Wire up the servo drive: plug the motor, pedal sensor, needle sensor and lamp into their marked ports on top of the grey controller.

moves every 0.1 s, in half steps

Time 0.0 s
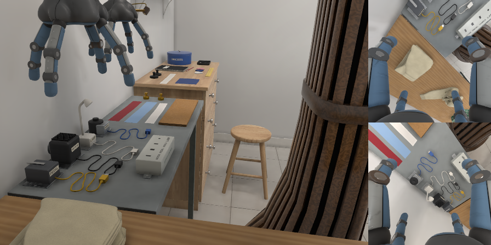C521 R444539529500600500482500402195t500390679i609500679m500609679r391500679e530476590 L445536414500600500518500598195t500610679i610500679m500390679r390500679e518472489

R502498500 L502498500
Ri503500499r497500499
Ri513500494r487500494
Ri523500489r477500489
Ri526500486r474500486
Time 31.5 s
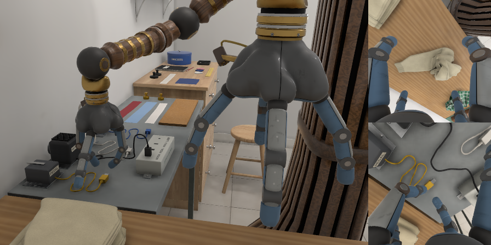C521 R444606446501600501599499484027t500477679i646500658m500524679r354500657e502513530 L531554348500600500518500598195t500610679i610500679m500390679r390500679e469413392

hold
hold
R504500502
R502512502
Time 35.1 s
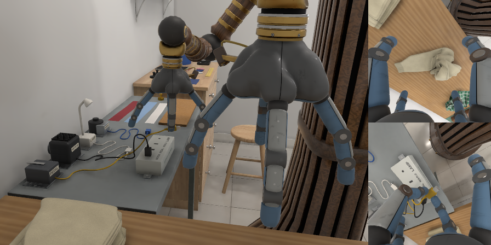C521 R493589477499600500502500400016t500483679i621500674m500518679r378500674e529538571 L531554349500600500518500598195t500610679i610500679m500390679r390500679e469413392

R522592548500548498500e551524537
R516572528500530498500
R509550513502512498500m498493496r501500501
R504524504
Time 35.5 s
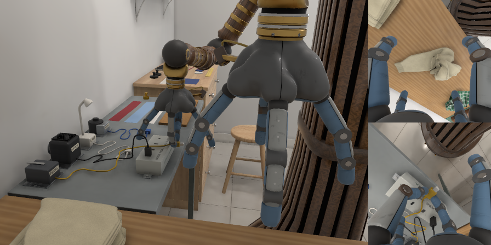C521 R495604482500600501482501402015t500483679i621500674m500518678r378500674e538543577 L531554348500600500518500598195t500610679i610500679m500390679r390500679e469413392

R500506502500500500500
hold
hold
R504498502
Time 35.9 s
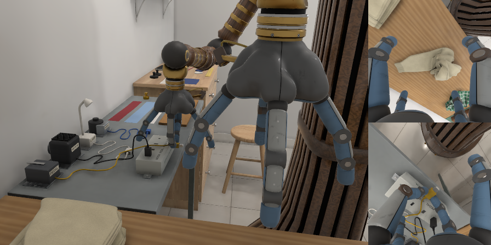C521 R495604482500600500482500402015t500482679i621500674m499517678r379500675e538543577 L531554348500600500518500598195t500610679i610500679m500390679r390500679e469413392

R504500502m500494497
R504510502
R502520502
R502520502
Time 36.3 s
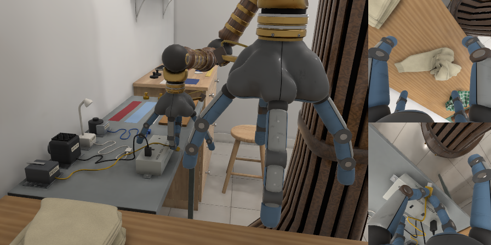C521 R495607482500600500482500402007t500487677i621500674m500513676r379500675e539543577 L531554348500600500518500598195t500610679i610500679m500390679r390500679e469413392

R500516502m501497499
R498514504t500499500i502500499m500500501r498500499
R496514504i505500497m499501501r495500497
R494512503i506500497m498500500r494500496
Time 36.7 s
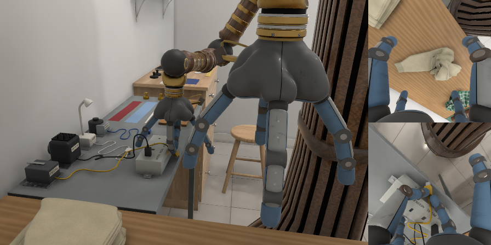C521 R494610483500600500482500402007t500486677i624500673m500513677r376500673e539544577 L531554348500600500518500598195t500610679i610500679m500390679r390500679e469413392

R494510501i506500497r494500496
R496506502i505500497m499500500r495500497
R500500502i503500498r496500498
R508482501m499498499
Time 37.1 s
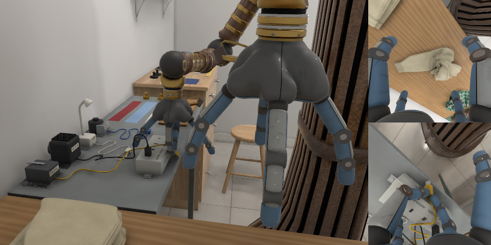C521 R493611483500600500482500402009t500486677i630500670m501514677r370500669e539543576 L531554348500600500518500598195t500610679i610500679m500390679r390500679e469413392

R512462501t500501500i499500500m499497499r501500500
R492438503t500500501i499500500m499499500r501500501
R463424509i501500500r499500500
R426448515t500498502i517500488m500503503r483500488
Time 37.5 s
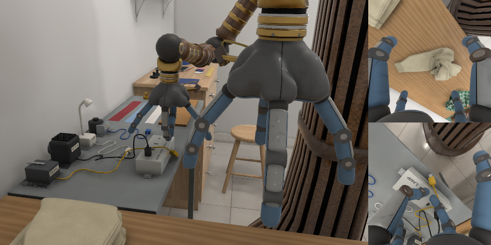C521 R488598484500600500482500402007t500486678i631500669m500513677r369500669e535541577 L531554348500600500518500598195t500610679i610500679m500390679r390500679e469413392

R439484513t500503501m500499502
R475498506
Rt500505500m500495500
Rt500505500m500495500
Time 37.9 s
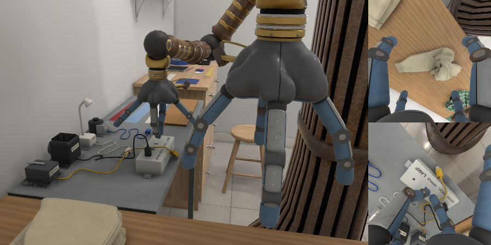C521 R482597485500600500482500402002t500490679i645500658m500511679r354500658e531539576 L531554348500600500518500598195t500610679i610500679m500390679r390500679e469413392

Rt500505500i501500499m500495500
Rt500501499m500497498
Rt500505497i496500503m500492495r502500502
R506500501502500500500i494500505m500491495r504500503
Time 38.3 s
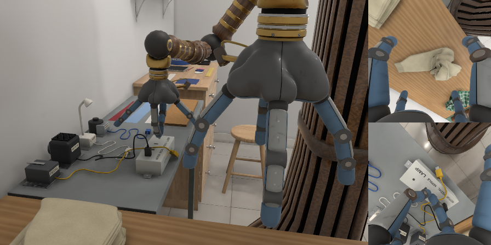C521 R482597485500600500482500402000t500492678i643500659m500508678r355500659e531539576 L531554348500600500518500598195t500610679i610500679m500390679r390500679e469413392

R522504496510500503500t500499499i497500503m500499498r502500502
R543508492521498508500t500489500i502500499m500510500r499500499
R566516484533496511500t500485501i504500496m500515501r497500497
R576524481541498512500t500487501i503500497m500514502
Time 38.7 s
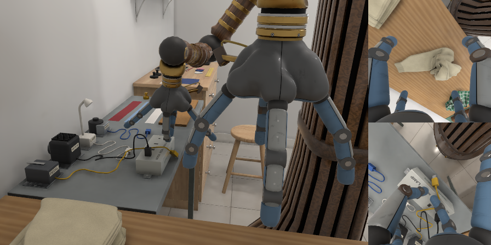C521 R492600483494598519483518403018t500480679i643500660m500518678r357500661e529539570 L531554348500600500518500598195t500610679i610500679m500390679r390500679e469413392

R564538484539498508500i503500497m500509501r496500497
R541548490532498505500i503500497r497500497
R516550499522498500500r496500497
R500546504514500497500i503500497
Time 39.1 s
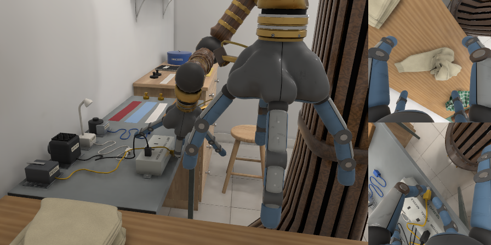C521 R499610482491591541484539409028t500476679i641500662m500524679r354500657e527539556 L531554348500600500518500598195t500610679i610500679m500390679r390500679e469413393

R490530505506500499500i503500497
R484516505i503500497
R482508504
R484504505i503500497
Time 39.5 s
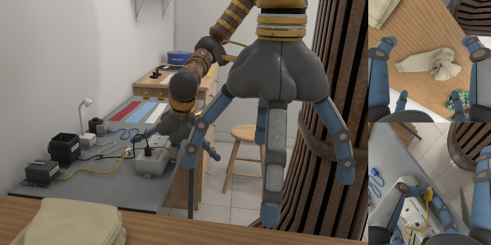C521 R495614483492590542484541410028t500476679i640500663m500524679r355500658e526539553 L531554348500600500518500598195t500610679i610500679m500390679r390500679e469413393

Ri503500497
Ri503500497
R502498502i503500497
hold
Rt500504500i509500493m500496500
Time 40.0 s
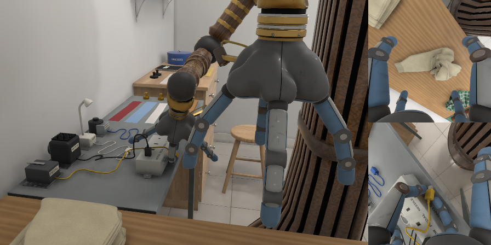C521 R494614483492590542484540410028t500476679i637500665m500524679r355500658e525538554 L531554348500600500518500598195t500610679i610500679m500390679r390500679e469413392

Rt500505500m500495500
Rt500505500m500495500
Rt500505500m500495500
Rt500505500m500495500
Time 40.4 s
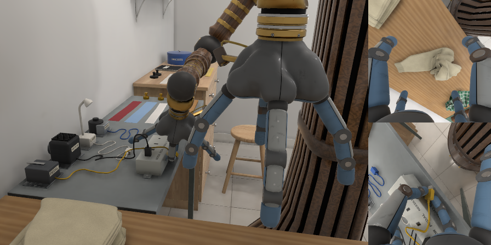C521 R494614483492590542484540410015t500483679i644500659m500518679r355500658e525538554 L531554348500600500518500598195t500610679i610500679m500390679r390500679e469413392

Rt500505500m500495500
Rt500501499m500498499
Rt500504497i500500499m500493496r501500500
Rt500507495i496500503m500489493r504500504
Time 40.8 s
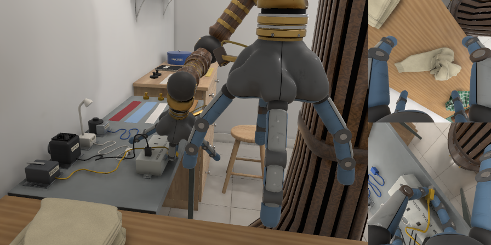C521 R494614483492590542484540410012t500484679i643500661m500516679r357500660e525538554 L531554348500600500518500598195t500610679i610500679m500390679r390500679e469413392

Rt500509495i492500506m500488493r508500507
Ri493500506m500490494r508500506
Ri495500503r509500506
Ri497500502r507500505
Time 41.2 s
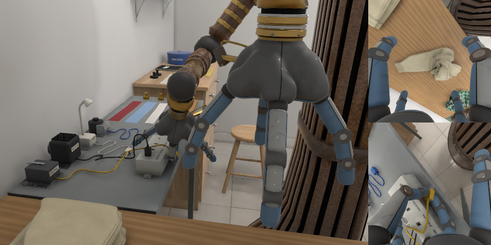C521 R494614483492590542484540410010t500485678i631500669m500514677r368500668e525538554 L531554348500600500518500598195t500610679i610500679m500390679r390500679e469413392

Ri497500502m499491496r508500505
Ri493500504r508500505
R502496500t500513493i497500502m499485492r505500503
R504484500t500522486i499500500m500472480e490494499
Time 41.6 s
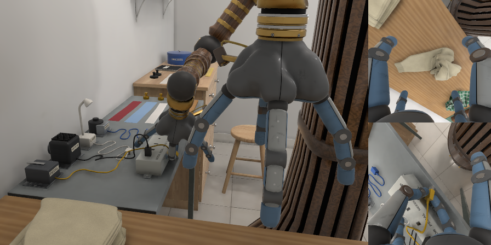C521 R494614483492590542484540410009t500486678i627500672m500514678r375500673e525538554 L531554348500600500518500598195t500610679i610500679m500390679r390500679e469413392

R506466501496500504500t500529479i498500501m500462470r502500501e491494511
R504444500487498511500r503500501
R498432500478496518500i495500503m499464472r504500502
R484432497473494528500r504500502
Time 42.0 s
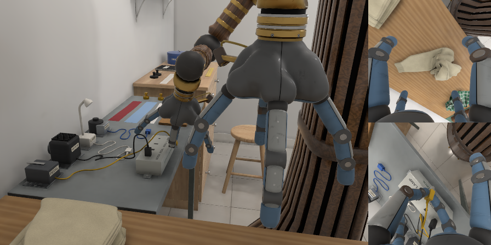C521 R493601482481593530482527405007t500486678i623500674m500513677r378500674e525538561 L531554348500600500518500598195t500610679i610500679m500390679r390500679e469413392

R469442491473494534500i496500502r505500502
R449466483475494536500
R441490481479496536500r504500501
R451506486483498529500i498500501r502500501
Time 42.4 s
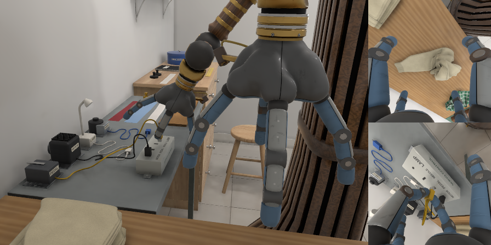C521 R481595477456589512482505402007t500486678i620500675m500513677r384500676e526536571 L531554348500600500518500598195t500610679i610500679m500390679r390500679e469413392

R469512491488498519500e497494514
R486508497495498510500
hold
hold
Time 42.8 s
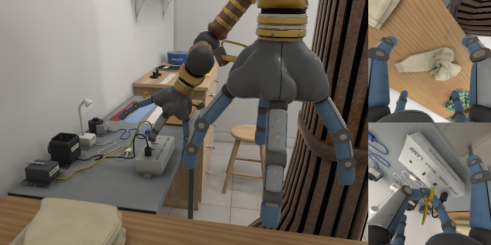C521 R478597476450586509482500402007t500486678i619500676m500513677r384500677e525536573 L531554348500600500518500598195t500610679i610500679m500390679r390500679e469413392

R502504502496498502500
R500508502492496501500
R500508502492496501500
R502508502492496501500
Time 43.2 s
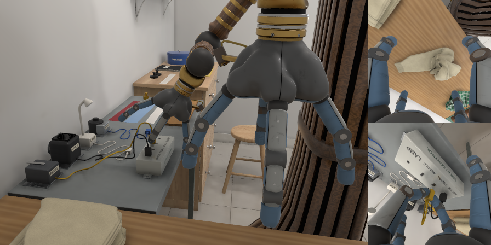C521 R478599476450586503485495401007t500486678i619500676m500513677r384500677e527536576 L531554348500600500518500598195t500610679i610500679m500390679r390500679e469413392

R502510502490494501500
R502508502492494501500
R502504502
R502500502498500500500t500529479i499500500m499465473
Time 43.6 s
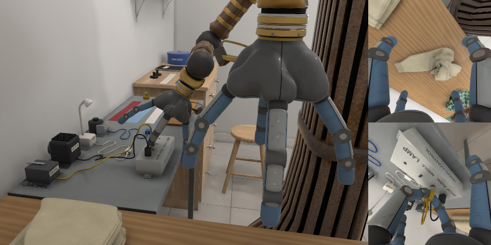C521 R477600476449586498488491401007t500486678i619500676m500513677r384500677e528536580 L531554348500600500518500598195t500610679i610500679m500390679r390500679e469413392

hold
hold
R502502500i498500501
R502506500
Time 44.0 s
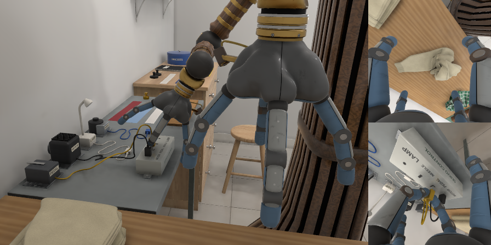C521 R477601476449586498488490401007t500486678i617500677m500513677r384500677e528536580 L531554348500600500518500598195t500610679i610500679m500390679r390500679e469413392

R502510502
R502512502
R502512500
R502516500
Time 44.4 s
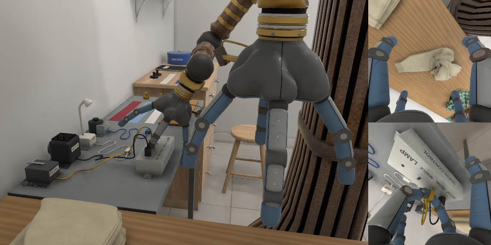C521 R477603476449586498488490401007t500486678i616500677m500513677r384500677e529536580 L531554349500600500518500598195t500610679i610500679m500390679r390500679e469413392

R500516502
R500518502
Rt500527480m500463470
hold
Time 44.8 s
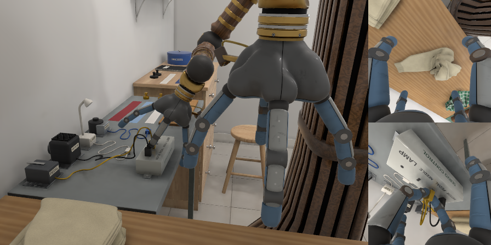C521 R477604476449586498488490401007t500486677i616500677m499513676r384500677e529536580 L531554349500600500518500598195t500610679i610500679m500390679r390500679e469413392

hold
R500518500
R502522500
hold
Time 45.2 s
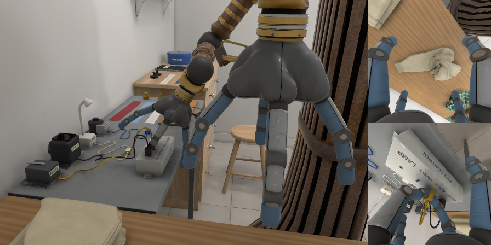C521 R477604476449586497488490401007t500486677i616500677m499512676r384500677e529536580 L531554349500600500518500598195t500610679i610500679m500390679r390500679e469413393

hold
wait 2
R500520500
R500522500
hold
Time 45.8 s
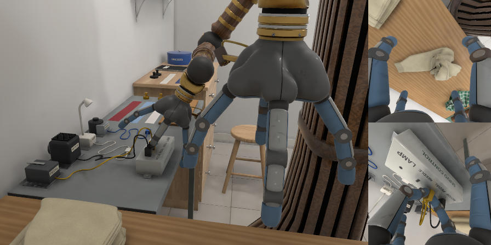C521 R477604476448586497488489401007t500486677i616500677m499512676r384500677e529536581 L531554349500600500518500598195t500610679i610500679m500390679r390500679e469413393

hold
R502508500
R502496500
R504494500
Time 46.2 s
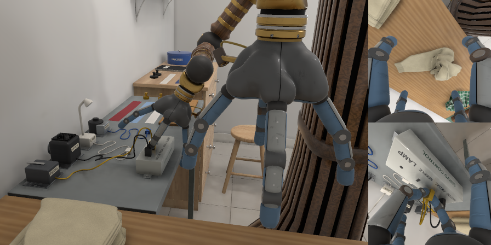C521 R477604476449586498488490401007t500486678i616500677m500512676r384500677e529536580 L531554348500600500518500598195t500610679i610500679m500390679r390500679e469413393

R504494500
hold
hold
hold
hold
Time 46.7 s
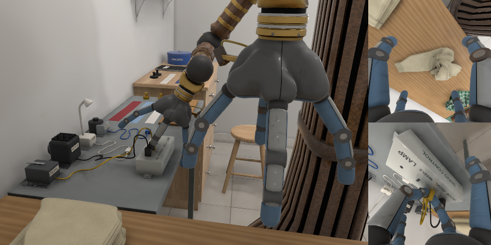C521 R477604476449586498488490401007t500486678i616500677m500512676r384500677e529536580 L531554348500600500518500598195t500610679i610500679m500390679r390500679e469413392

R502498502
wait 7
Rt500527481m498465473
Rt500514492m499482489
Rt500499500m500499500
Rm500501500
R502500502t500499499m500501499
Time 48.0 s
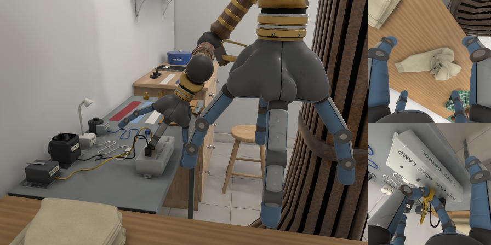C521 R477604476449586498488490401011t500483679i616500677m500514677r384500677e529536580 L531554348500600500518500598195t500610679i610500679m500390679r390500679e469413392

Rt500499499m500501499
hold
Rm500501500
hold
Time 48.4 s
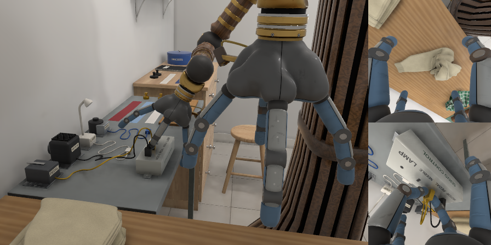C521 R477604476449586497488490401013t500482678i616500677m500514676r384500677e529536581 L531554348500600500518500598195t500610679i610500679m500390679r390500679e469413392

R508488501
R518470500502500498500
R530442507507498489500m500500499
R539418514514496475500
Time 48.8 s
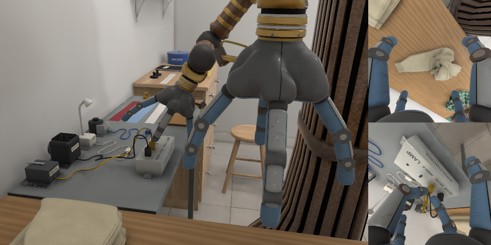C521 R482595477455589500489494401013t500482678i616500677m500515676r384500677e528536581 L531554348500600500518500598195t500610679i610500679m500390679r390500679e469413392

R525434538518480474500t500496501i512500493m500504501r487500494
R500478568516454477500t500495501i517500491m500506502r481500489
R480510591514440481500i517500490m500506502r482500489
R473522598512436483500i516500489r486500490
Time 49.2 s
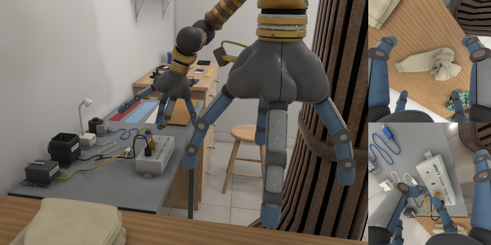C521 R481591492469595498524506403024t500478679i633500668m500521678r366500667e522525593 L531554348500600500518500598195t500610679i610500679m500390679r390500679e469413392

R471526596511434485500t500499500i512500490m500503501r488500490
R472528594511434485500i510500492r491500493
R472526592511436485500i506500495r494500495
R472526592511436485500
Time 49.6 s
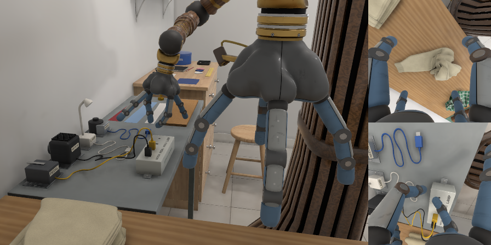C521 R475597512481598494569509428026t500477679i645500658m500523678r355500658e516506612 L531554348500600500518500598195t500610679i610500679m500390679r390500679e469413392

R470526594509436485500i501500499
R470526594509436485500
R472524590511438485500
R474522584511440487500
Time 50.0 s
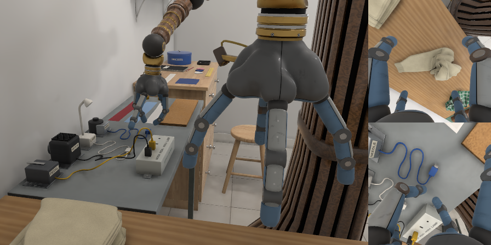C521 R469604532495600497595504470026t500477679i646500658m500523678r355500658e511488619 L531554349500600500518500598195t500610679i610500679m500390679r390500679e469413392

R480518568507452491500
R486512547505466492500
R494506528504480496500
hold
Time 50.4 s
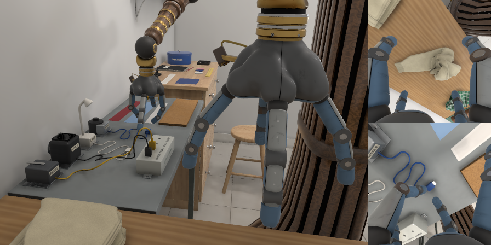C521 R466606541500600500600500493026t500477679i646500658m500523678r355500658e508482620 L531554348500600500518500598195t500610679i610500679m500390679r390500679e469413392

hold
R502500502
R502512502
R502528502
R504538502
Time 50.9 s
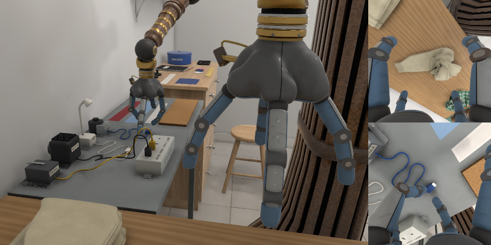C521 R466609541500600500600500492026t500477679i646500658m500523678r355500658e508484619 L531554348500600500518500598195t500610679i610500679m500390679r390500679e469413392

R504542502500500500500
R502534502
R502522500
R504510500
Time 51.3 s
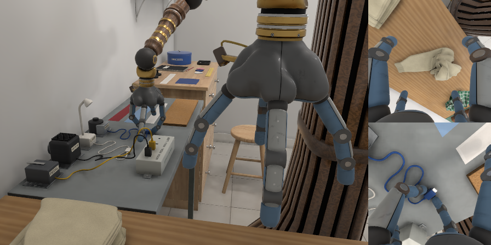C521 R466617541500600500600500492026t500477679i646500658m500523678r355500658e509489617 L531554348500600500518500598195t500610679i610500679m500390679r390500679e469413392

hold
hold
R502500502t500504501m500496501
hold
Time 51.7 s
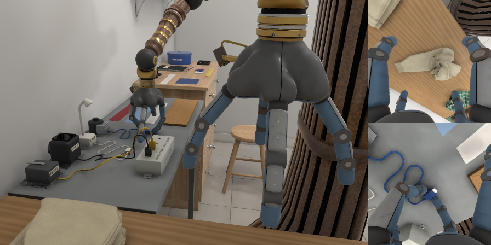C521 R466617541500600500600500492025t500478679i646500658m500523679r355500658e509489617 L531554348500600500518500598195t500610679i610500679m500390679r390500679e469413392

Rt500505500m500495500
Rt500506500m500494500
Rt500506500m500494500
Rt500503498i499500501m500495497r501500501
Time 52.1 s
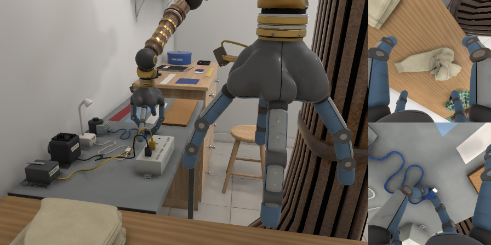C521 R466617541500600500600500492016t500483680i646500658m500519680r355500658e509489617 L531554348500600500518500598195t500610679i610500679m500390679r390500679e469413392

Rt500505495i493500506m500492494r507500506
Rt500505496
R502492502t500507497i492500506m500490496r508500506
R504474502i492500506r508500506e494480503
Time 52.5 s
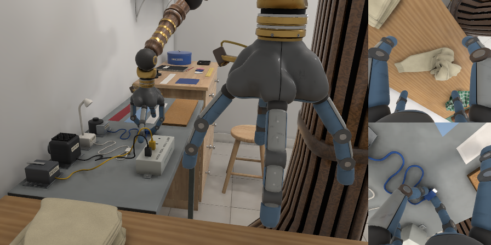C521 R466617541500600500600500492016t500483679i639500664m500518679r361500664e509489617 L531554348500600500518500598195t500610679i610500679m500390679r390500679e469413392

R506448497500506500500i492500506r508500506
R513424487498514500500i492500505r508500505
R527430472498530500500i492500505r508500505
R546460454498550502500i493500504r507500504
